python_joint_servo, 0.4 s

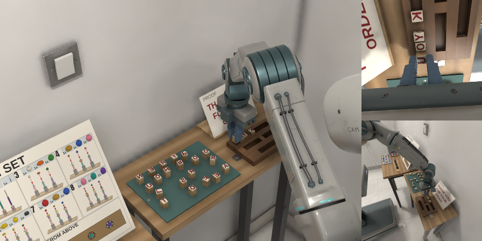R joints 22 54 -11 76 11 50 56, 606 -295 43, 0 0 -100, -100 2 0, 16. Torso joints 525. Base. Camera -171 533 1056, 59 -48 -64, -65 -76 -3
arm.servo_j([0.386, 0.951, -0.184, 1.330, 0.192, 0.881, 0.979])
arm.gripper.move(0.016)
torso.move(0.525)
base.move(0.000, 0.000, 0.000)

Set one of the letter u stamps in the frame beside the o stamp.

arm.servo_j([0.390, 0.969, -0.182, 1.326, 0.194, 0.867, 0.974])
arm.gripper.move(0.000)
